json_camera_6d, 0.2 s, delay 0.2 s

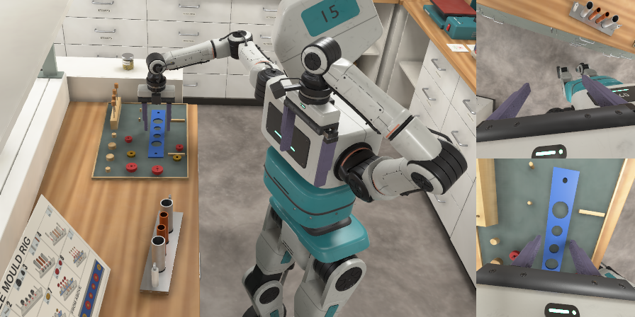R -299 -118 2017, -7 80 60, 99 1 11, 70. L 141 9 1201, -7 80 60, -47 -56 69, 128. Base. Camera 1169, 7 -80 -60
{"right": {"position": [-0.299, -0.118, 2.017], "rotation": [-0.084, -0.601, 0.795, 0.994, 0.007, 0.111], "gripper": 0.070}, "left": {"position": [0.141, 0.009, 1.201], "rotation": [-0.881, 0.232, -0.413, -0.468, -0.557, 0.686], "gripper": 0.128}, "base": [0.000, 0.000, 0.000]}

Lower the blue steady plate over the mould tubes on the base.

{"right": {"position": [-0.300, -0.110, 2.023], "rotation": [-0.084, -0.601, 0.795, 0.994, 0.008, 0.111], "gripper": 0.070}, "left": {"position": [0.141, 0.009, 1.201], "rotation": [-0.881, 0.232, -0.413, -0.468, -0.556, 0.686], "gripper": 0.128}, "base": [0.000, 0.000, 0.000]}
